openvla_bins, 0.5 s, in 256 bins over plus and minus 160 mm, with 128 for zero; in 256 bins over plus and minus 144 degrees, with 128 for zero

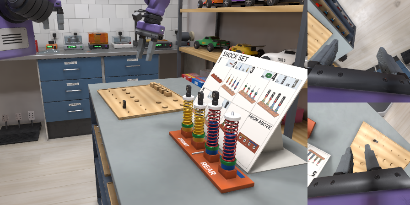R -36 -172 1026, -23 94 23, -87 -31 38, 30. L -494 -372 1353, 0 95 31, -86 -15 48, 94. Base. Camera 1220, 0 -95 -31

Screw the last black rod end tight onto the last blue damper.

74 94 169 134 100 111 82 128 128 128 128 128 128 255 128 128 128
